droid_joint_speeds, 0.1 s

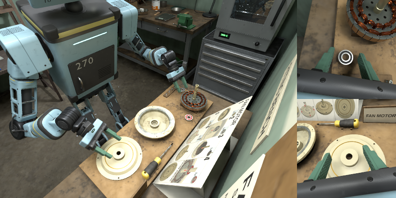R joints 16 29 -15 131 -154 66 9, 459 -192 94, 74 35 -58, 43 -91 -1, 73. L joints 3 33 7 128 -150 72 11, 424 362 39, 65 -6 -76, -8 -100 0, 55. Torso joints 486. Base. Camera 807 -335 694, -50 51 -69, 73 69 -2

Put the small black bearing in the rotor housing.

[0.00, 0.00, 0.00, 0.00, 0.00, 0.00, 0.00, 0.34, 0.00, 0.00, 0.00, 0.00, 0.00, 0.00, 0.00, 0.87, 0.000, 0.000, 0.000, 0.00]
